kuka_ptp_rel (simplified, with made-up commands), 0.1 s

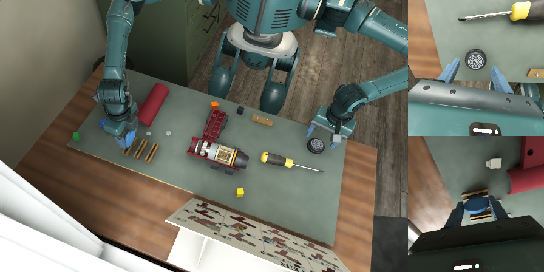R joints 102 27 -124 55 -65 74 112, 608 -268 75, 1 0 -100, -100 0 -1, 56. L joints 86 72 -94 120 -95 85 -143, 377 309 64, 0 0 -100, -19 -98 0, 71. Torso joints 345. Base. Camera 973 99 839, -51 -16 -85, -36 93 3

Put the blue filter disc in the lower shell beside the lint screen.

R: PTP_REL {A1 1.25, A2 -0.80, A3 0.23, A4 3.04, A5 -0.13, A6 -0.11, A7 3.48}
R: GRIP(51.4)
